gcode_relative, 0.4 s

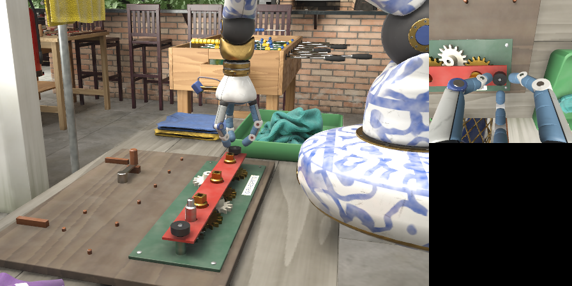R 395 -195 92, 1 0 -100, -50 -87 0, 34, tips 0 -25 147, 21 13 147, -21 12 146. Base. Camera 170 784 397, 26 -92 -30, -96 -27 0

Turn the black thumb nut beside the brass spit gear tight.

G91 G1 X0.0 Y0.1 Z-0.2 A0.4 B0.7 C48.5 S33.5
